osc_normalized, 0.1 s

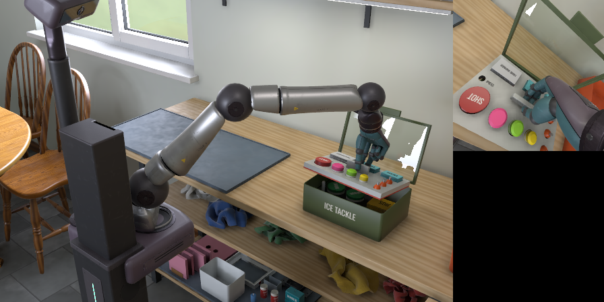R 509 -412 162, -31 7 -95, 95 0 -31, 7, tips 15 36 123, 23 58 125, 5 58 125, -10 43 56, -22 42 51. Base. Camera -730 -1012 879, 67 60 -44, 66 -75 -2

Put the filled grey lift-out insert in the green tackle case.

[0.002, 0.005, -0.019, 0.020, -0.061, 0.021, 1.00, 0.000, 0.000, 0.000, 0.000, 0.000, 0.000, 0.000, 0.000, 0.000, 0.000, 0.000, 0.000, 0.000, 0.000, 0.000, 0.000, 0.000, 0.000]
